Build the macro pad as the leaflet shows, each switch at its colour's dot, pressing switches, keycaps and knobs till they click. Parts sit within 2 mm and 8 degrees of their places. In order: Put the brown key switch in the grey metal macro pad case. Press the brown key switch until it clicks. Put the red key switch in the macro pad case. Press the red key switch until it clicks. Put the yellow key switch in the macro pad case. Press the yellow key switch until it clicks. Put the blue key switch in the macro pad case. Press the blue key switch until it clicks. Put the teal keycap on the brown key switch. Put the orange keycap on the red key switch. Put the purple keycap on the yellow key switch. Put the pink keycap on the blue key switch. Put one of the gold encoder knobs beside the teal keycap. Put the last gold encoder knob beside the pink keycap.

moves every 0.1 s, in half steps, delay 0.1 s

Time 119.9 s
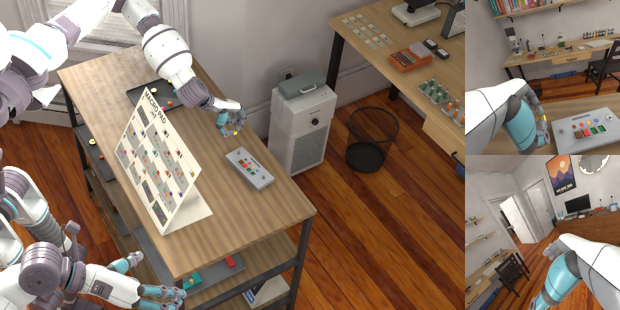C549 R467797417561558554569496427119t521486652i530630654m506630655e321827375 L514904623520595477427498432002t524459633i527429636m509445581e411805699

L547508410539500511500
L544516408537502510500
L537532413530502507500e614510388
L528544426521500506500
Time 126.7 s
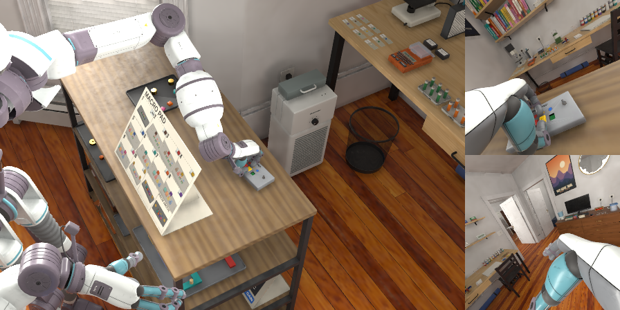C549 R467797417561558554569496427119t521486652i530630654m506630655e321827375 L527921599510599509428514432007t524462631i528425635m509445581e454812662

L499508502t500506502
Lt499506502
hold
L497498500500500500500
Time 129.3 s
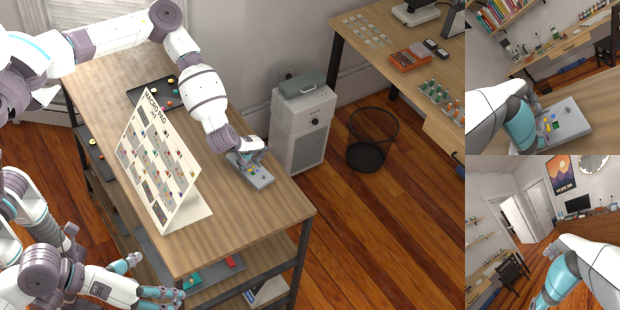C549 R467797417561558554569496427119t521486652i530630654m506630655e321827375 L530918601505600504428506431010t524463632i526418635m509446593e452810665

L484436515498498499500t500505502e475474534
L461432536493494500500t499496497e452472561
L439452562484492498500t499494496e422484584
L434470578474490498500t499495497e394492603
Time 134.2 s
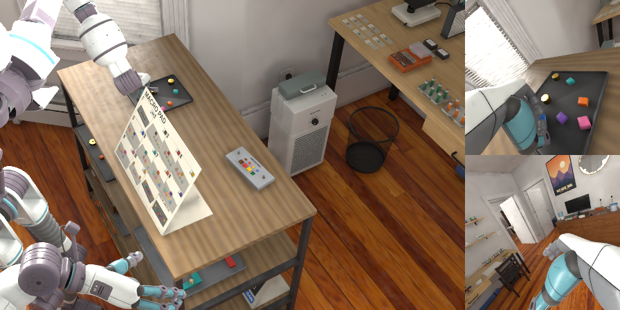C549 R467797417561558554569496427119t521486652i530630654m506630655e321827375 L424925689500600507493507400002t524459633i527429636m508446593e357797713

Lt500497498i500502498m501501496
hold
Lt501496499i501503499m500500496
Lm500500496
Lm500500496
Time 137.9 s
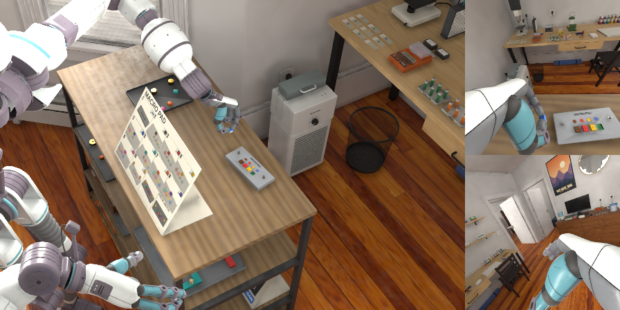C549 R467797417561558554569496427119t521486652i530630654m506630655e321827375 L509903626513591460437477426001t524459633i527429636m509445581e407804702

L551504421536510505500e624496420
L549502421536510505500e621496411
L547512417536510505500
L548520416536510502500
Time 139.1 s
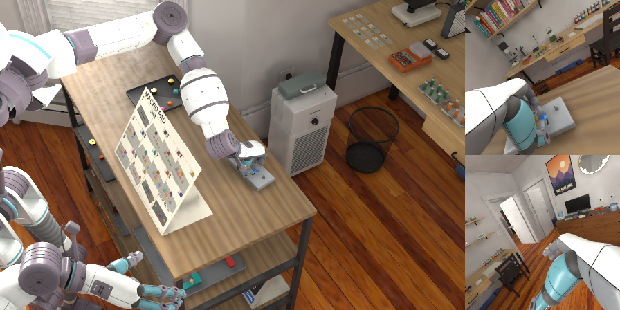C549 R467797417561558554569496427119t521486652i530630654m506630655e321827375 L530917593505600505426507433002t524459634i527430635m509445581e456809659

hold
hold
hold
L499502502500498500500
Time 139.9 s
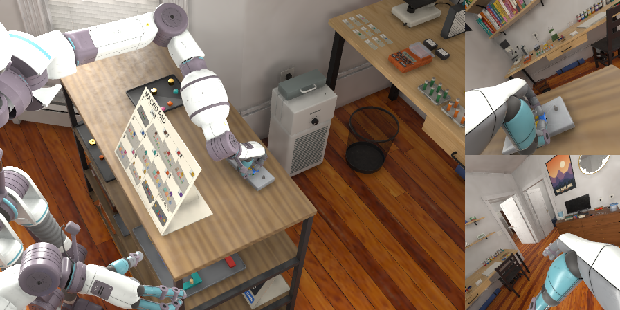C549 R467797417561558554569496427119t521486652i530630654m506630655e321827375 L530918593505600505428507431002t524459634i527430635m509445581e456810659

L500510503500498500500
L500510503
L500508503
L502508501
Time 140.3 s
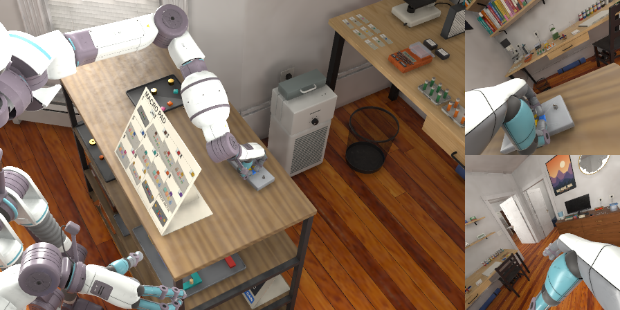C549 R467797417561558554569496427119t521486652i530630654m506630655e321827375 L530920593505600505429507430002t524459634i527430635m509445581e457811658

L500508500
hold
hold
hold
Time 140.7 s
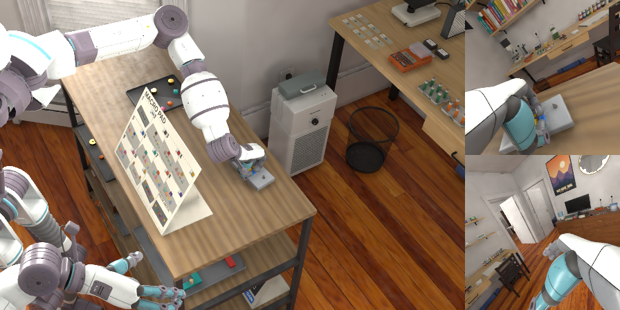C549 R467797417561558554569496427119t521486652i530630654m506630655e321827375 L530921593505600505429507430002t524459633i527429635m509445581e457811658

hold
hold
Lt500498500i500501500
Lt500501500i500501500
Li500499500
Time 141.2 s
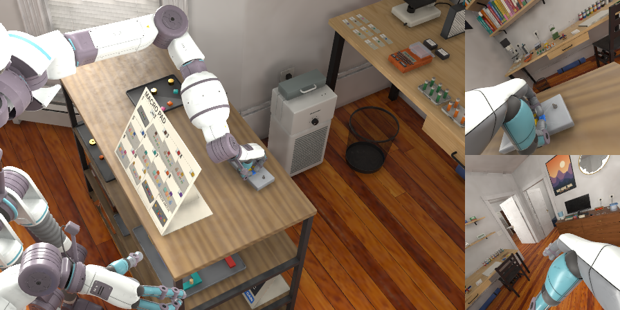C549 R467797417561558554569496427119t521486652i530630654m506630655e321827375 L530921593505600505429507430002t524459633i527429635m509445581e457811658

hold
Lt500502500i500498499
hold
Lt500506501i499495500m500500501
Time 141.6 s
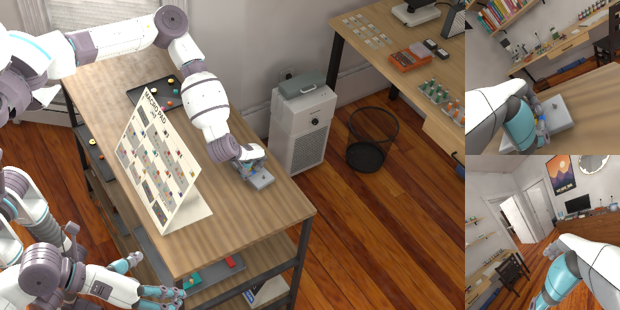C549 R467797417561558554569496427119t521486652i530630654m506630655e321827375 L530921593505600505429507430003t524460632i527428634m509445581e457811658

Lt500507501i499494501m500501506
Lm500500507
Lt501505502m500500508
Li500499500m500500506
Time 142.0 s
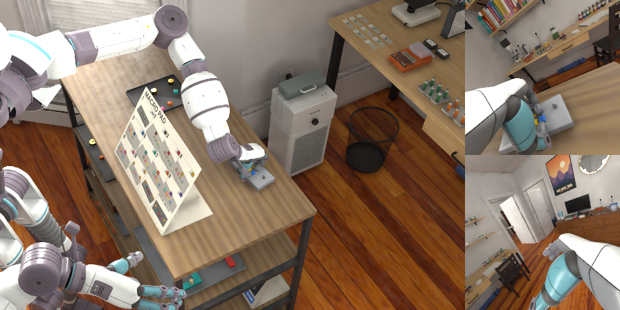C549 R467797417561558554569496427119t521486652i530630654m506630655e321827375 L530921593505600505429507430011t524465632i526422635m509446587e457811658

hold
L500496500
L500484500
L502478501t500501501
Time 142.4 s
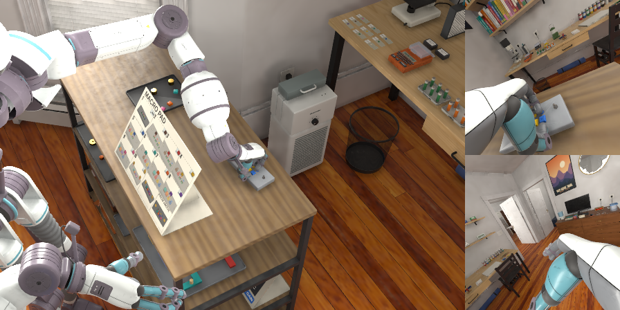C549 R467797417561558554569496427119t521486652i530630654m506630655e321827375 L530920593505600505429507430013t525467634i526421635m509446592e456811658

L505478504t500497500e499484504
L508488509t500495499
L513494512
L515498516
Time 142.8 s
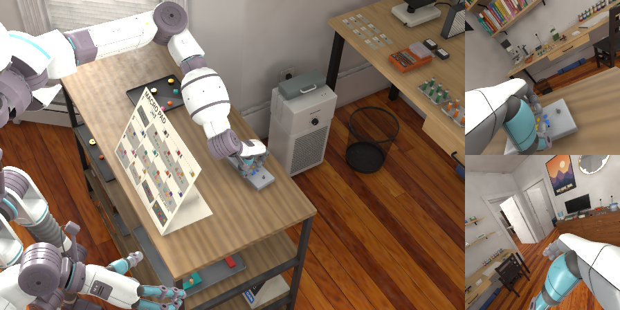C549 R467797417561558554569496427119t521486652i530630654m506630655e321827375 L531916594505600505429507430010t525464634i526421635m509446592e456809659

L513502512t499499500
L507506508
L503510502
L500514500
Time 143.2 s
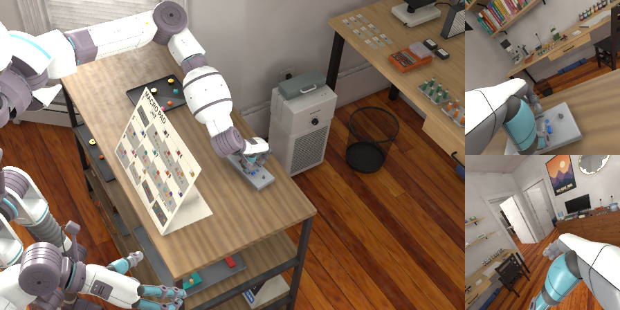C549 R467797417561558554569496427119t521486652i530630654m506630655e321827375 L533917597505600505429507430009t524463633i526421635m509446592e456809660

L498520499
L500524500
L500528503
L500526503t502503503
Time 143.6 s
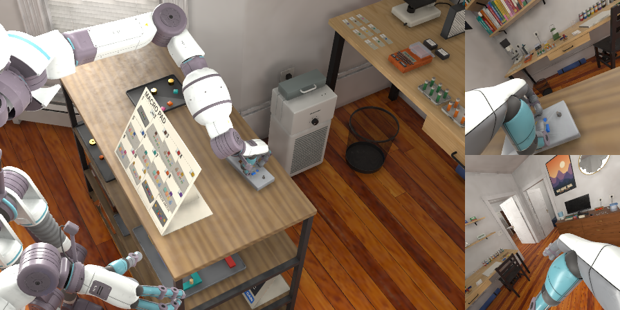C549 R466797417561558554569496427119t521486652i530630654m506630655e321827375 L533919596505600504429507430007t523461631i526421635m509446592e456810659

L502524504
hold
Lt503505505
Lt503505506
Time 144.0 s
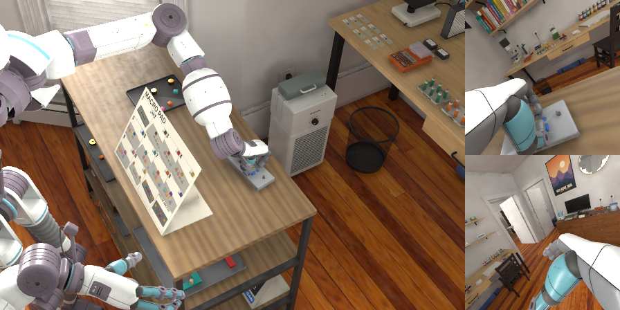C549 R466797417561558554569496427119t521486652i530630654m506630655e321827375 L533919596505600504429506430006t523460629i526421635m509446592e456811659

L502516504t503510507i499496500
L502504504t503511508e502494497
L502482504t503512507e499484504
L498454503t502511506e492476514
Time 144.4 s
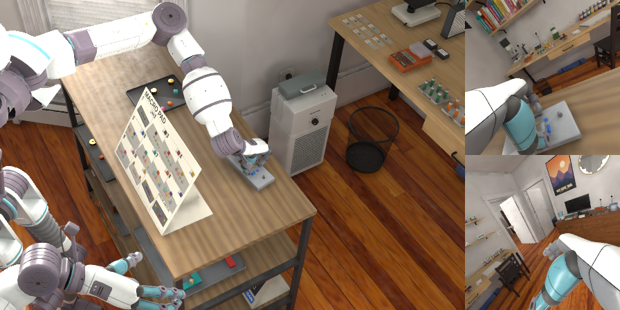C549 R467797417561558554569496427119t521486652i530630654m506630655e321827375 L533918597505600504429506430010t524463632i526418635m509446592e456810660

L486436519500502497500t500505502e473470540
L468432546492506497500t498496497
L449454575486508495500t498494496
L444472588476510489500
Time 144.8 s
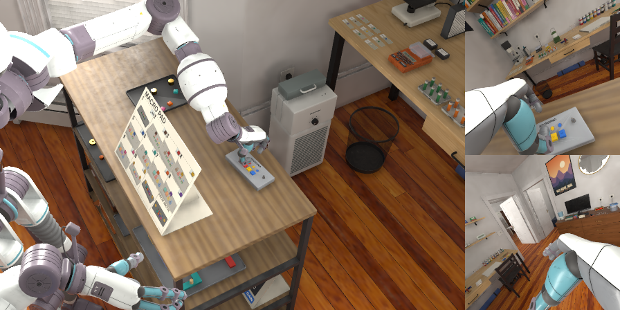C549 R467797416561558554569496427119t521486652i530630654m506630655e321827375 L529906603507600501427505432018t525470636i526417635m509446592e450804668

L445486591470512487500
L443496590468512483500
L444498585468512479500
L440500587470514477500
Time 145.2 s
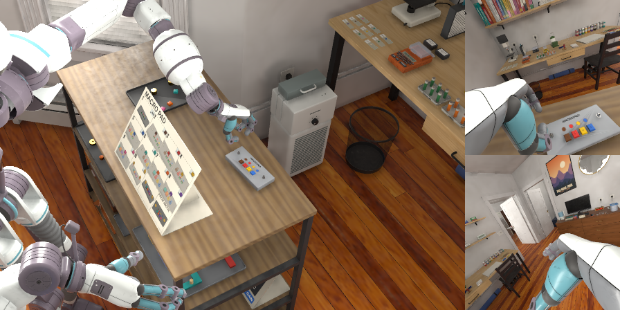C549 R467797417561558554569496427119t521486652i530630654m506630655e321827375 L518903620516596480422500438015t524467634i526417635m509446592e423804693

L436502592475514476500
Re500500500 L434504598482514477500e349496555
L432506599491516478500
L431506596502516481500
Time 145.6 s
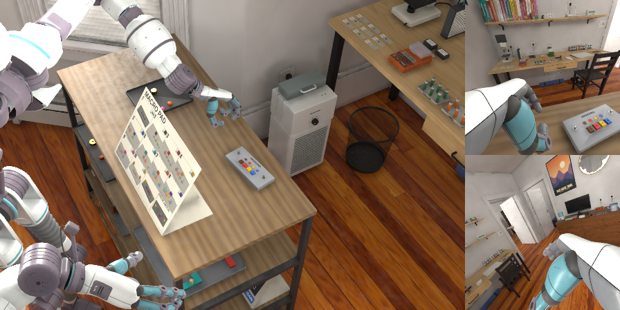C549 R467797417561558554569496427119t521486652i530630654m506630655e321827375 L507902636528589465417504445015t524467634i526417635m509446592e391804708

L428508593509514484500
L429506592512514487500
L429506592514514488500
L429506592516512489500
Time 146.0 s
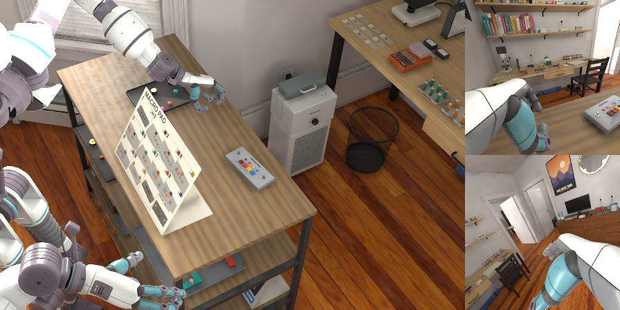C549 R467797417561558554569496427119t521486652i530630654m506630655e321827375 L491903658535587466412518456015t524467634i526417635m509446592e365803712

L429508589519512494500
L430508587524512501500
L433508583530512507500
L435508577532512514500
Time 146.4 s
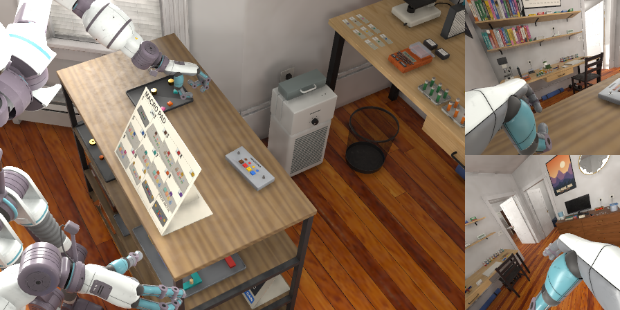C549 R467797417561558554569496427119t521486652i530630654m506630655e321827375 L476904678535591477409527468015t524467634i526417635m509446592e344801712

L432512574533512519500
L429518572529510522500
L430528567523510522500
L433538560517508518500
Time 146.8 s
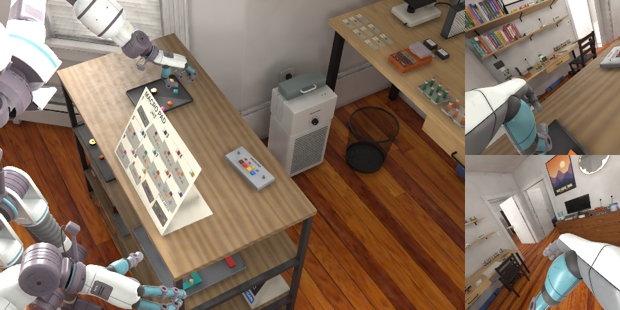C549 R467797417561558554569496427119t521486652i530630654m506630655e321827375 L461908694521598496404520481015t524467634i526417635m509446592e340786711

L445546547510506513500
L465548527505504506500
L484540511
L496526502
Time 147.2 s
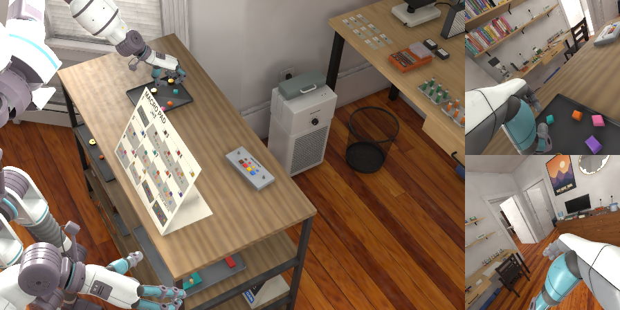C549 R467797417561558554569496427119t521486652i530630654m506630655e321827375 L450917703514599502402514487015t524467634i526417635m509446592e339784710

L500512500
L500504500
hold
hold
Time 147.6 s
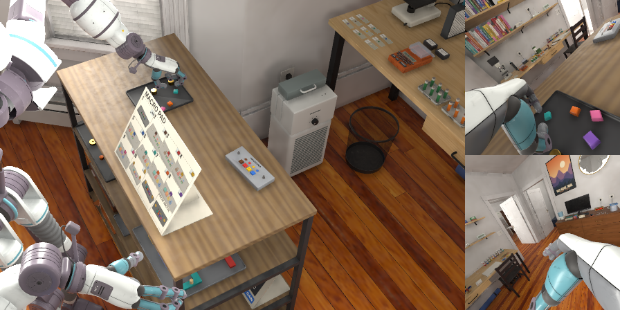C549 R467797417561558554569496427119t521486652i530630654m506630655e321827375 L450920703514599502402514487015t524467634i526417635m509446592e339787711

hold
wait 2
L507500498t500499500i500502500
L515502496t500501500i500501500
L524506495500502500500t500499499i500503499m500500498
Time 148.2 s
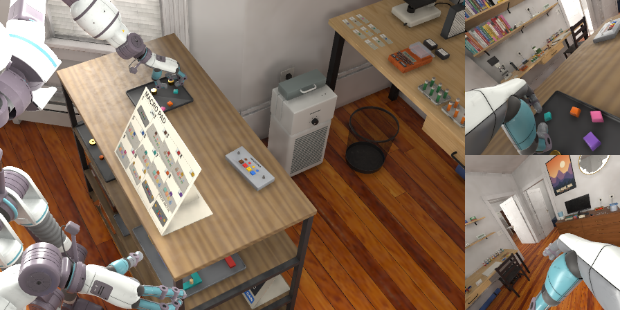C549 R467797417561558554569496427119t521486652i530630654m506630655e321827375 L451920703514599502402514487014t524466634i526418635m509446592e340787711

L524512495t500499500i500501500m500500501
L518520496t500499500i500501500m500500501
L510524497t500498499i500502499m500500498
L503520500t500498500i500503500m500499500
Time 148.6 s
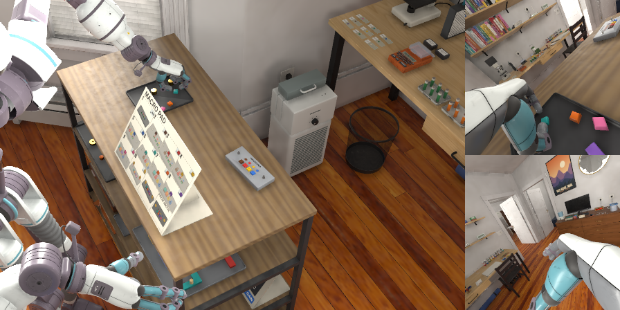C549 R467797417561558554569496427119t521486652i530630654m506630655e321827375 L455923702514599502402514488013t524466633i526419635m509446593e344789712

L500512500t500496500i501504500
Li500504501
L500502500t500497500i501504500
Lt500498500i501505500
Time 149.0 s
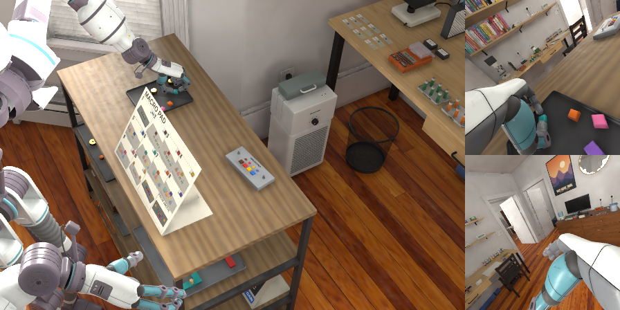C549 R467797417561558554569496427119t521486652i530630654m506630655e321827375 L456925702514599502402514487007t524462633i526424635m509445592e345792712

Lt500497500i501505500
Lt500496500i500505500
Lt500499499i500501499
Lt500497498i500502498m500501497
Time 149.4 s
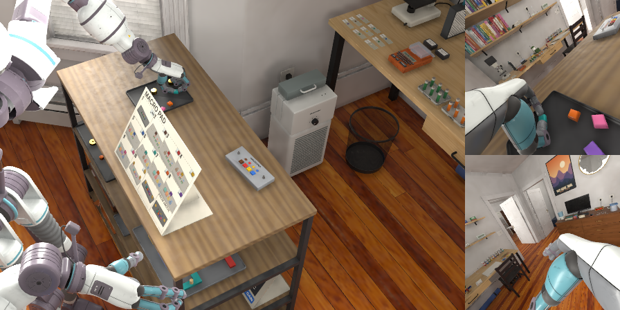C549 R467797417561558554569496427119t521486652i530630654m506630655e321827375 L456925702514599502402514487004t524460634i527428636m509445592e345792712

L500502500m500501496
Lt501496498i501505498m500500496
Lt500496499m500500496
Lm500500496
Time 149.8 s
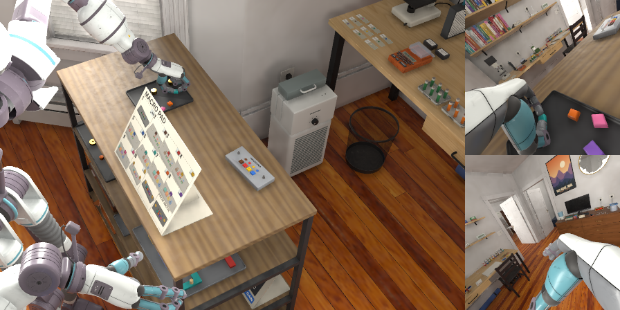C549 R467797417561558554569496427119t521486652i530630654m506630655e321827375 L456925702514599502402514487004t524460633i527427635m509446588e345792712

Lm500500496
L500498500
L500490500m500500497
L501476498
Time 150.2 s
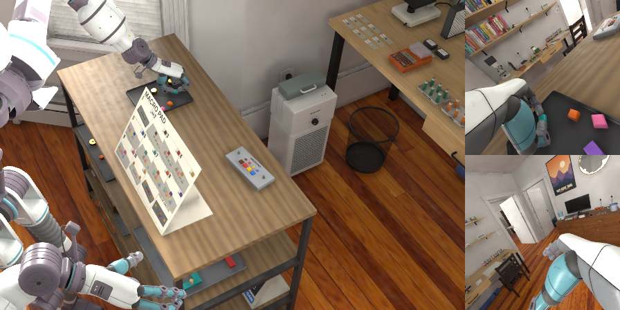C549 R467797417561558554569496427119t521486652i530630654m506630655e321827375 L456925702514599502402514487004t524461634i527428636m509446584e345792712

L508454496m500499498
L517440490
L539440474496496495500
L562450457493492490500
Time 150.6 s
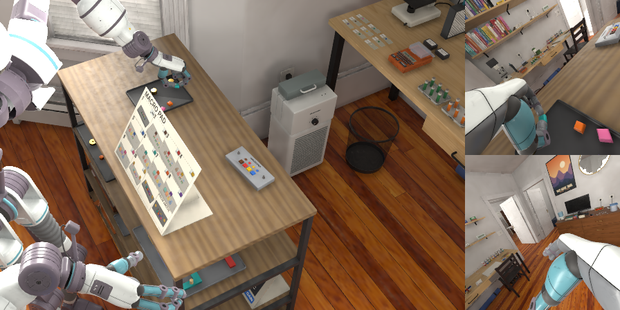C549 R467797417561558554569496427119t521486652i530630654m506630655e321827375 L458915700514599502402515487004t524461634i527428636m509445581e346784711

L577464447490490483500e519528504
L580478440487488478500e515556506
L577486437482488474500e520562507
L575488433478488473500e534556505
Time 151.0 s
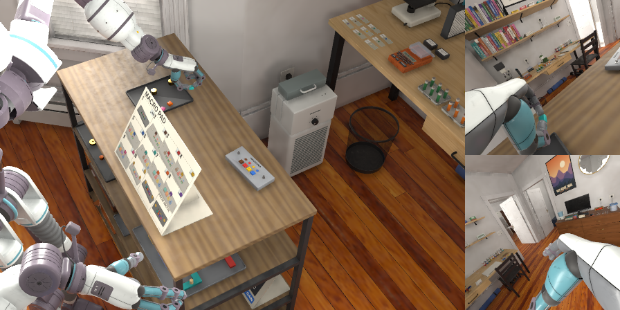C549 R467797417561558554569496427119t521486652i530630654m506630655e321827375 L475908688527596495406525477004t524461634i527428636m509445581e350788712

L571490428475488476500e542552504
L571494425473488482500
L573492422476486489500
L570494420477486498500
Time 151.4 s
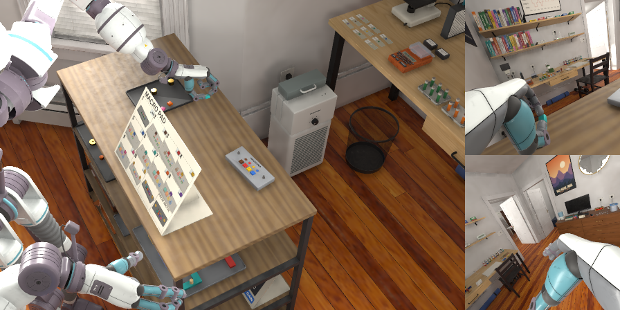C549 R467797417561558554569496427119t521486652i530630654m506630655e321827375 L490905673542589481413533464004t524461634i527428636m509445581e358799713

L569492414480486503500
L566492412484486508500
L562494409490486513500
L559494407498484519500
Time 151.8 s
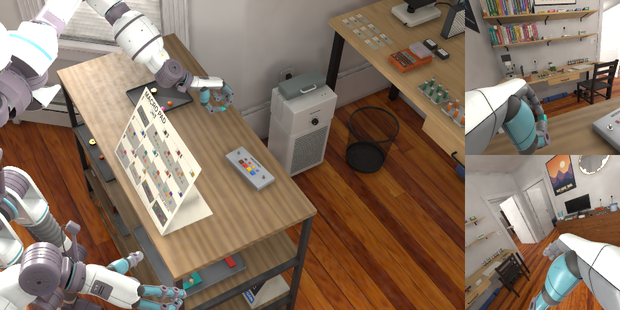C549 R467797417561558554569496427119t521486652i530630654m506630655e321827375 L505904654541587473417524451004t524461634i527428636m509445581e377802711

L554494403508484523500
L548496401515484526500
L540498403521486528500
L534500403525486526500
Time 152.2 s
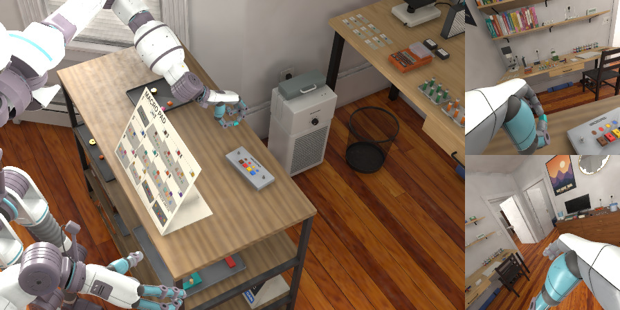C549 R467797417561558554569496427119t521486652i530630654m506630655e321827375 L515903635529594483420514442004t524461634i527428636m509445581e402804704

L528504402528486523500e643504415
L524512398529486522500e644504400
L515524406524488515500e625512399
L504542421517490510500e599518411
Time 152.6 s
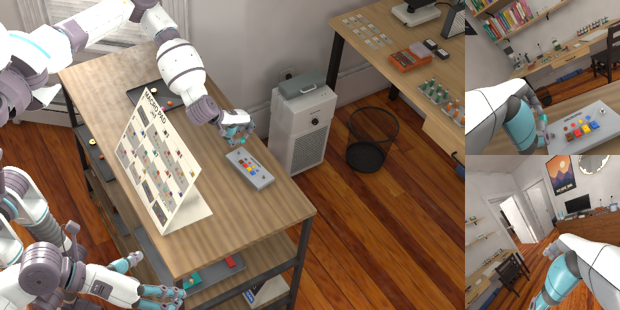C549 R467797417561558554569496427119t521486652i530630654m506630655e321827375 L520905615514599503423512437004t524461634i527428636m509445581e431806687

L500546453511494506500
L498540479
L500528497
L499516502
